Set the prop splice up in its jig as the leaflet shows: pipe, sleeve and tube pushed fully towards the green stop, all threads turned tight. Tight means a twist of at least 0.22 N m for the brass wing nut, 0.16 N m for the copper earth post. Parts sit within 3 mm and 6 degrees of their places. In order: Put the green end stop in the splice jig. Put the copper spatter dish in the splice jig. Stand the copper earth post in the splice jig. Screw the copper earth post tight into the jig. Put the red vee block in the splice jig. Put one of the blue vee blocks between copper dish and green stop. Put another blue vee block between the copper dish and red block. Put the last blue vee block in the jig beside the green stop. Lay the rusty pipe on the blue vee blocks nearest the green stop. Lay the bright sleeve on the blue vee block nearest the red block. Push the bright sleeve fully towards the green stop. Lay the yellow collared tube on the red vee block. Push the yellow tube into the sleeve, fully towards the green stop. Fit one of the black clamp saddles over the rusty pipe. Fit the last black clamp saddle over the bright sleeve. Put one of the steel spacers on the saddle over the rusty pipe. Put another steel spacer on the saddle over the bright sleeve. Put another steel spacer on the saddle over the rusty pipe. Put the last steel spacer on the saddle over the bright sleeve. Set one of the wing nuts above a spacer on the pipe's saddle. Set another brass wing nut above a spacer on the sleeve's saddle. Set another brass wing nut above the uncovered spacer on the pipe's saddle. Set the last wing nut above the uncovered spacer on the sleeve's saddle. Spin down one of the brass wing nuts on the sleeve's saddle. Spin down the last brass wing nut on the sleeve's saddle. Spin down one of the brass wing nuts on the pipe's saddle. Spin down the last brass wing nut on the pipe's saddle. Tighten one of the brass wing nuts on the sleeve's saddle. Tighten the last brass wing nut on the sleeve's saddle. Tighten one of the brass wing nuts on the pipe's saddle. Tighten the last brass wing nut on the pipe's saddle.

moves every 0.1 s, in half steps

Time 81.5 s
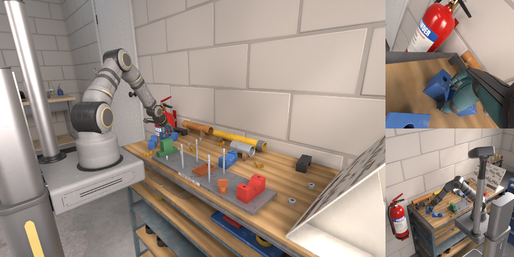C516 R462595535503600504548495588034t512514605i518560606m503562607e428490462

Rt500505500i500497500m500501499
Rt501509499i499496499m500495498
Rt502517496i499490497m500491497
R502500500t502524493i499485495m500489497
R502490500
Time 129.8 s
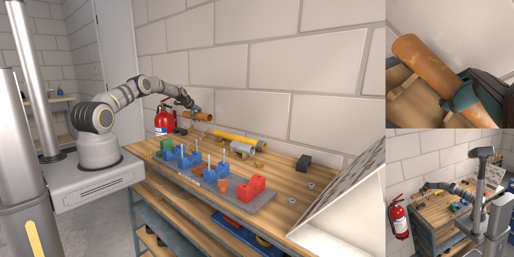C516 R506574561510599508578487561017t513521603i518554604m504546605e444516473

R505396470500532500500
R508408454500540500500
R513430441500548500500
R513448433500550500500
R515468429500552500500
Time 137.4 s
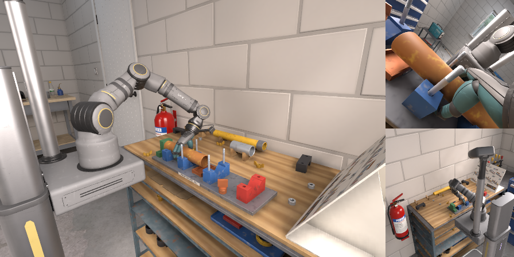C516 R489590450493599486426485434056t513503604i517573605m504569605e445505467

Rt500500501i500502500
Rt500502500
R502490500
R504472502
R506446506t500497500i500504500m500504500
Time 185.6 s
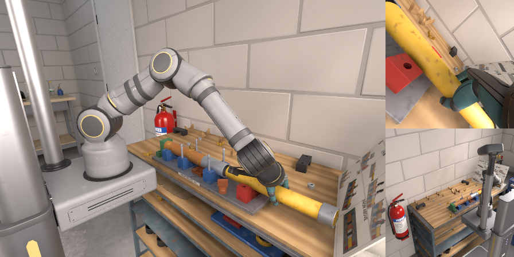C516 R558589374515599504574486566009t513525603i517550604m504543604e486499393

hold
R498492504
hold
hold
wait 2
R498496506
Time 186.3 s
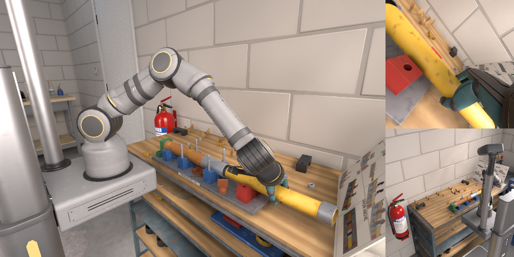C516 R558588374515599504574486566009t513525603i517550604m504543604e486499394

R496496510502498502500
R493496512
R491496512
R491494512
R489494514
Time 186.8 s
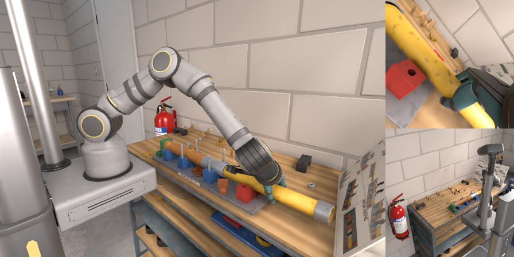C516 R557589377514599505573486567009t513525603i517550604m504543604e486498394

R485494517
R481494519
R479494523
R477494525
R477496525t500517494m500495497
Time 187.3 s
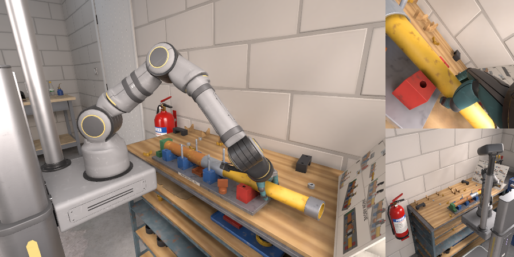C516 R553589381514599505573486566009t513525603i517550604m504543604e484495396

R479494523
R485494515
hold
hold
hold
R500500502t501512497i500493498m500496499
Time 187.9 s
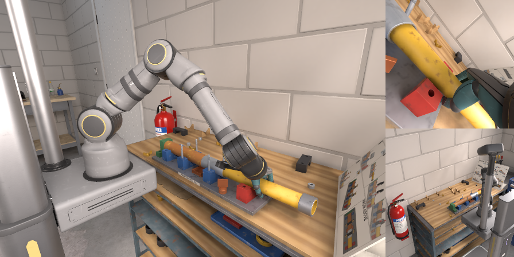C516 R551589383514599505574486566008t512526603i517550604m504543604e482493398

Rt500504499i500498499m500499499
Rt500499500i500501500m500501500
hold
Rt500499500i500502500m500502500
Rt500499500i500502500m500502500
R500498500t500496500i500506500m500508500
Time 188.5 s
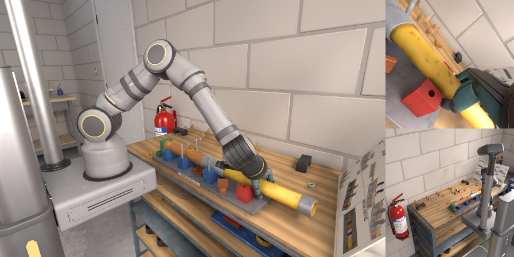C516 R551589383514599505573486566015t512522603i517553604m504546604e482493398

Rt501488501i500512501m500516501
Rt501480501i500517501m500520501
Rt501484501i500515501m500520501
Rt500493500m500513500
Rt500501500
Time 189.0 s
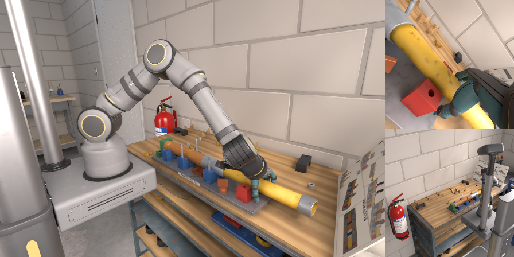C516 R551589383514599505573486567054t513504604i517572606m503571605e482493398

R500500498t500502500
R509496488
R521492475502500500500
R538488458
R551484442504500502500
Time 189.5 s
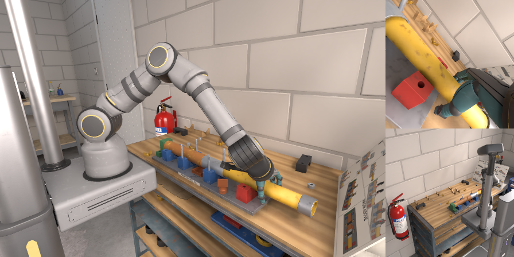C516 R555588379514599506573486566054t513506604i517572606m503572605e484495396

R557484433
R561482429504500504500
R561482429
R559482433504500502500
R549486442
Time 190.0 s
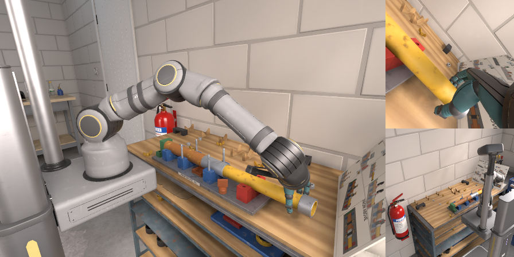C516 R567584364511599508574486566054t513506604i517572606m503572605e490507387

R538488458502502500500
R521492475
hold
R502498496
Rt500503500i500499500m500497500
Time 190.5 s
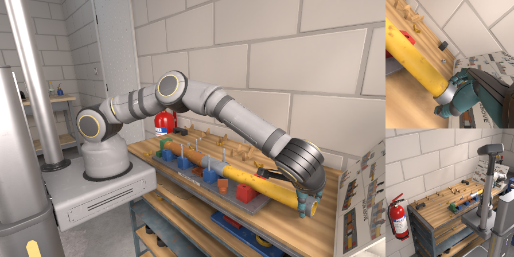C516 R570583360511599509574486566054t513506604i517572606m503572605e491513382

Rt500509500i500493500m500492500
Rt500512500i500489500m500488500
Rt500510500i500489500m500493500
Rt500505499i500499499m500499499
Rt501518497i500493498m500496498
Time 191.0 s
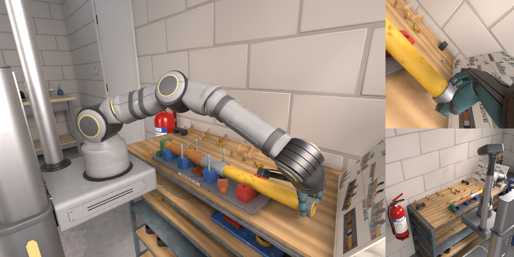C516 R570583360511599509574486566043t513511605i517567606m503567606e491513382

Rt502529492i500485496m500492497
Rt503530492i500482497m500489498
R500498504t503531491i500480496m500487497
R491498512t503531491m500486497
R483498523
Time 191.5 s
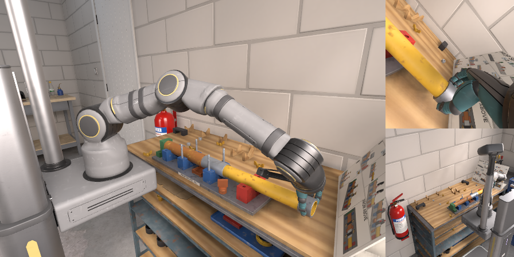C516 R570583360511599509574486566041t512513604i518566605m503567605e491513383

R470498535m501487497
R466498542
R464500544
R464500544
R464500544
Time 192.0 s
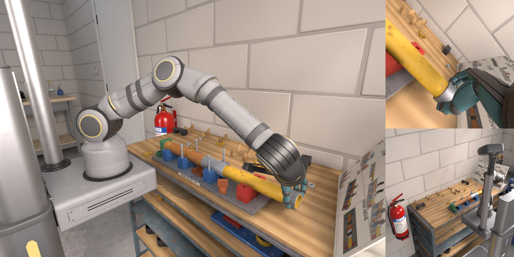C516 R563583367511599509574486565041t512513604i518566605m504567605e489504389

R462500544
R462500544
R462500544
R464500546
R464500544
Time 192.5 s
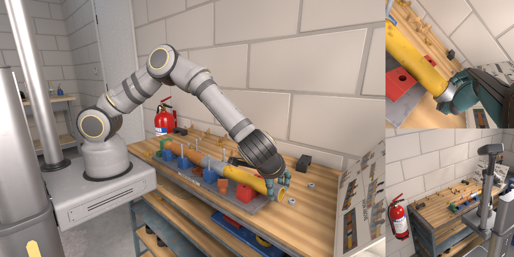C516 R557583375511599509574486565041t512513604i518566605m504567605e485497394

R464500544
R466500542
R470500537
R479500529
R485500521
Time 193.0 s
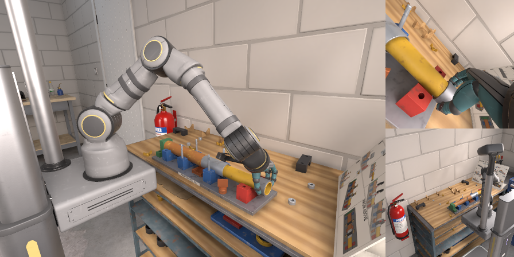C516 R550583382511599509574486565041t512513604i518566605m504567605e481491398

R489500516
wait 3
Rt503525494i499485497m500490498
Rt501509499i500495499m500497499
Rt500499500i500501500m500501500
Rt500499500m500501500
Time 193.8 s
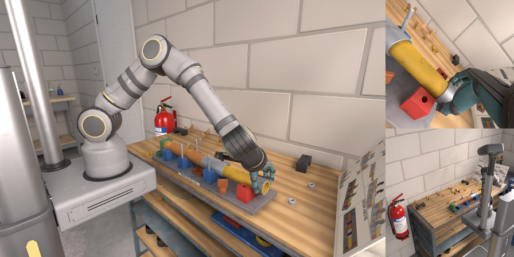C516 R549583384511599509574486566044t512511605i518567605m503568605e480490398

Rt500499500i500502500m500502500
Rt501499500i500502500m500502500
R500500502t501494500i500506500m500506500
Rt501493500m500505500
Rt501496500i500503500m500502500
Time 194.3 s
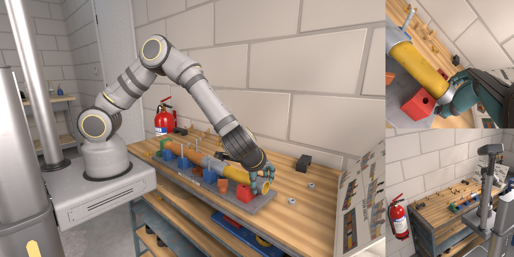C516 R549583384511599509574486566056t512505605i518573605m503573605e480490398

Rt500499500
Rt500501500
Rt500502500
hold
Rt500501500
R500496500
R498482498
R496464494502502502500
R495446480508512506500
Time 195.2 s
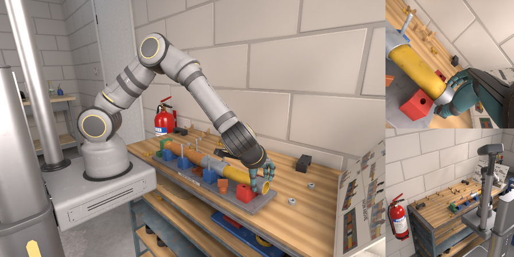C516 R549580383510599509575486565054t513506605i518573605m503572605e479489398

R496438460515524513500
R501452440523536521500
R503472428531546525500
R506490422535552530500
R506498420535554530500
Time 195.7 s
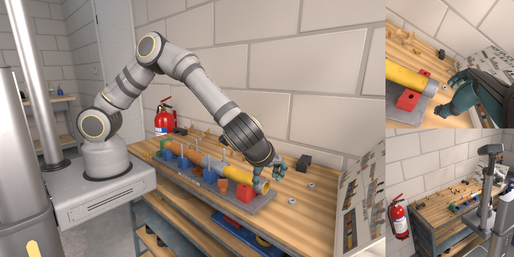C516 R548572371500596526592489539054t513506605i518573605m503572605e478489394

R506500418535556530500
R506502420535556530500
R506502420535556530500
R506504420537554528500
R506506422537554528500
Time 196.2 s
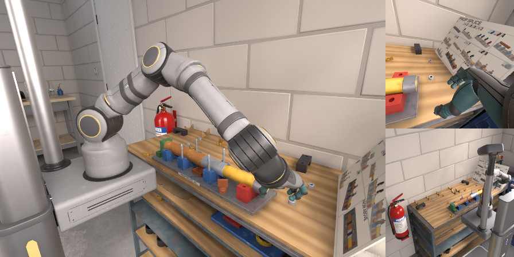C516 R549572355495586551600505500054t513506605i518573605m503572605e483496386

R508510422539556526500
R514514425539556522500
R518518427541556518500
R523524431541556514500
R525530433542556510500
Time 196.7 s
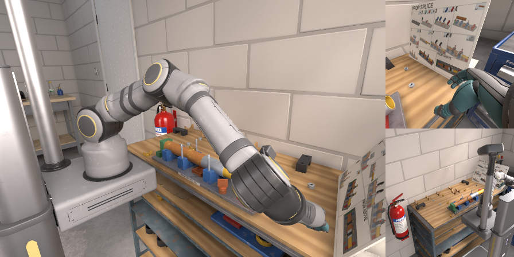C516 R553575340509567574591525466054t513506605i518573605m503572605e485507375

R531536437544556506500
R535540440544558502500
R539544444544558500500
R543546448544558498500
R550546462542554496500
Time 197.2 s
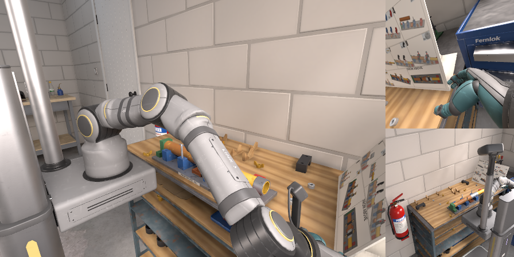C516 R560582329536545582573540445054t513506605i518573605m503572605e485519365

R555540481538550496500
R556528509526536497500
R550514534
R544506546
R534500544
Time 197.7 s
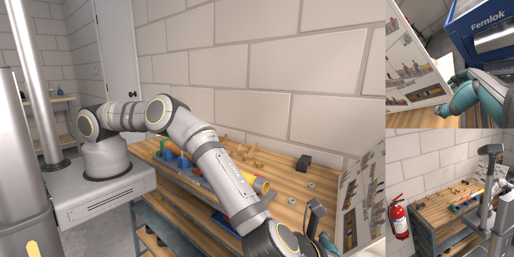C516 R572587331556530578560550438054t513506605i518573605m503572605e487525365

R523500531500502500500
hold
hold
hold
hold
R490498510500502500500
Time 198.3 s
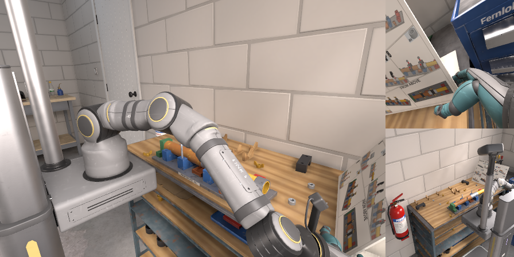C516 R574587334556529577560550437054t513506605i518573605m503572605e488524368

R479498517500506500500
R469498527500510500500
R465500530498512500500
R462500532498512502500
R460500534500512502500
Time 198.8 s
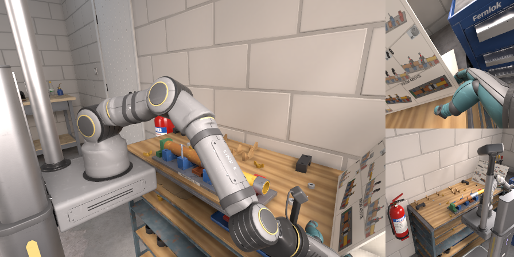C516 R570587337561530574556549434055t513506605i518573605m503573605e488515372

R462500534500512502500
R462500534500514500500
R464500534500514500500
R462498534500514500500
R464498536500512500500
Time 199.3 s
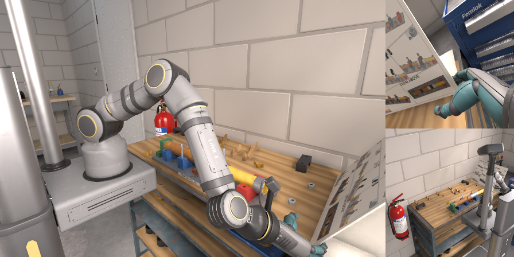C516 R561587345568530567549550428055t513506605i518573605m503573605e486505378

R466498536500512500500
R470500537500512500500
R475500531500510500500
R481500521500508500500m500499499
hold
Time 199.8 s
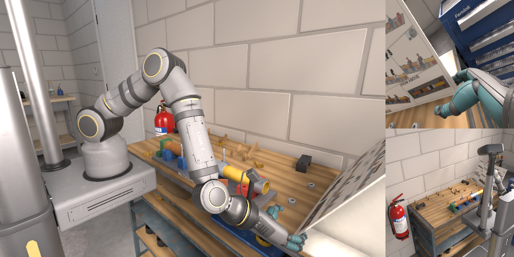C516 R555587351574530561543549424055t513506605i518573605m503573605e484499382

hold
R500498502m500498500
hold
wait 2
R489502487t500505500i500495500m501500500
R475500475t500508500i500494500m500497500
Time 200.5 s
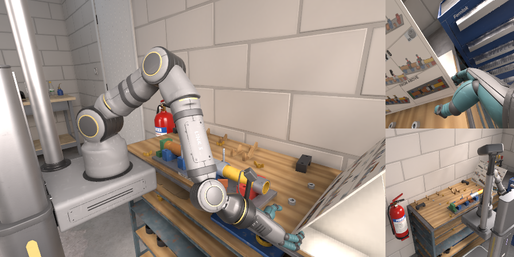C516 R554587351574530560542549424051t513508605i518571605m504573605e484499382

R450490458t501518498i500488499m500494499
R436470451500498502500t502527495i499483498m500490499
R446432461498496502500t500497500i500501500m500498500
R467398482498492502500i500507501m500501501
R483384525494486500500
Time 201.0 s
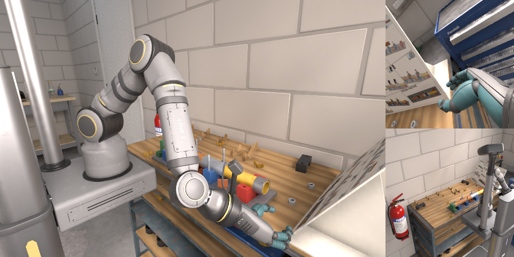C516 R545576343572531562543549424039t513515604i517566605m504567605e478492380

R487394563488478499500
R485428599484472499500
R484460623482468499500
R483486637480466497500
R481496643480464497500
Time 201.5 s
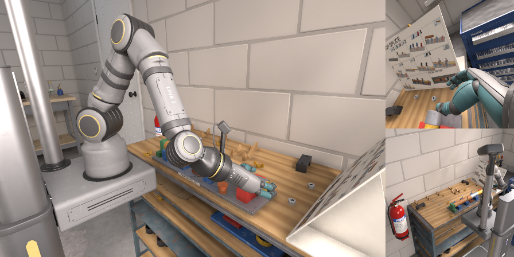C516 R541564362561537570556541428044t513511604i517568605m504568605e465479389

R481498645480464497500
R481498643480464497500
R481498643480464497500
R481498643480464497500
R481498645480466497500
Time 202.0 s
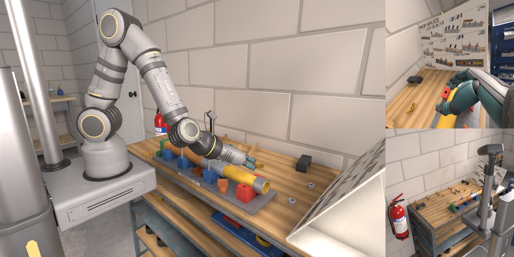C516 R536564395542548577576528441044t513511604i517568605m504568605e456474396

R481498645480466497500
R481498643480466497500
R479498643480464497500
R479500643480464499500
R481500645480466499500
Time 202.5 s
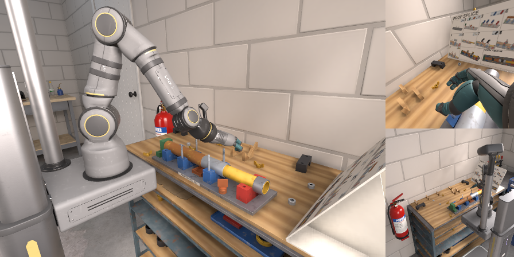C516 R531565425524559577589520458044t513511604i517568605m504568605e450472402

R481498645480466497500
R481498645480466497500
R479498645480466497500
R481498645480466497500
R479498647480466497500
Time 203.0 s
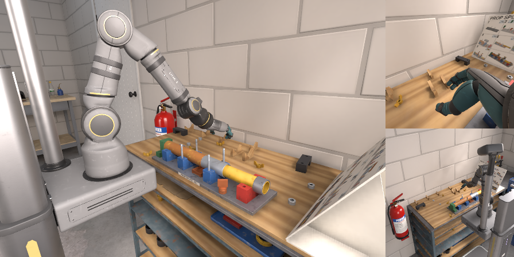C516 R528565452509569572596513476044t513511604i517568605m504568605e449472407

R481498645480464497500
R479498645480466497500
R481498645480466497500
R479498645480466497500
R479498647480466497500
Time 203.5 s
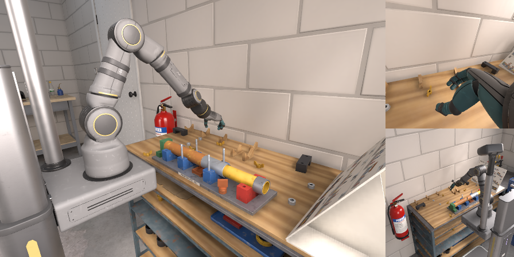C516 R522565485492580560600509501044t513511604i517568605m504568605e453475416

R479498645482466497500
R477500645482466495500
R469502641482466495500e550546546
R459506638482464493500e542550552
R446512632484464489500e529550559
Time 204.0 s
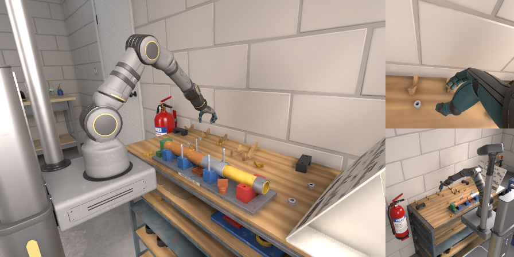C516 R516566514481588545597508524044t513511604i517568605m504568605e463483426

R434520625489464487500
R420526618491464486500
R413530612491466486500
R409532608491466484500
R407534606493466484500
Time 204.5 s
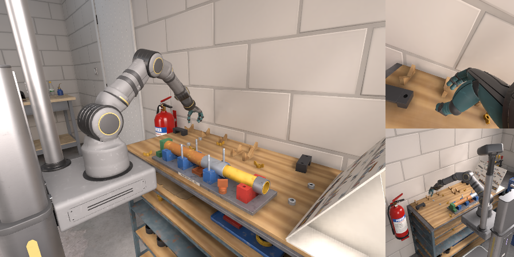C516 R499572538481593532588502548044t513511604i517568605m504568605e463493440

R405534606493464484500
R405534604493464484500
R409536600493466484500
R418540590495470486500
R443544563496480490500
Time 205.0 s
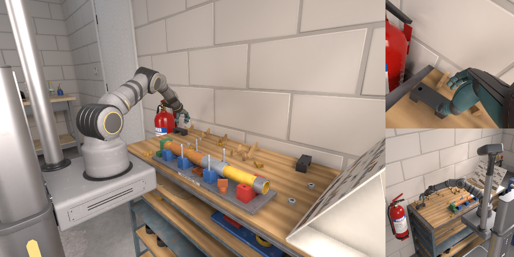C516 R482579557484596523575496566044t513511604i517568605m504568605e457509454

R466544536498488494500
R487532513
R498516504
hold
hold
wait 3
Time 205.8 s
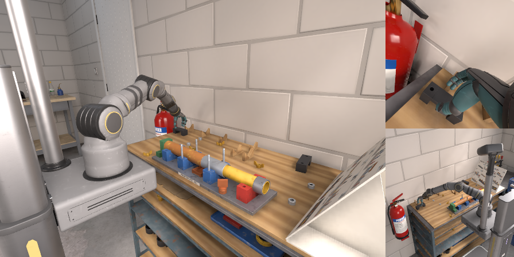C516 R477585562486597522571495570044t513511604i517568605m504568605e455516458

R504498496
hold
hold
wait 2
R504508498
R506518496
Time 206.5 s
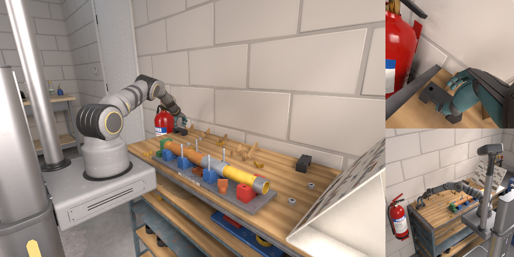C516 R478585562486597522571495570044t513511604i517568605m504568605e455516458

R506526496500500502500
R504526496
hold
R502510498
Rm500501500
